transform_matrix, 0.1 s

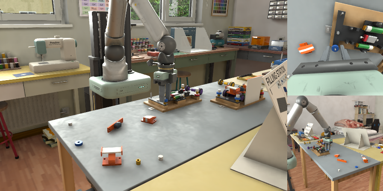R 489 -6 59, 0 0 -100, -26 96 0, 34. Camera 1189 -623 373, -77 56 -31, 58 81 0
matrix: -0.965 -0.264 -0.001 0.489 -0.264 0.965 0.000 -0.006 0.001 0.000 -1.000 0.059; gripper: 0.034

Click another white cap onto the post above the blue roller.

matrix: -0.966 -0.259 0.000 0.486 -0.259 0.966 -0.001 -0.024 0.000 -0.001 -1.000 0.081
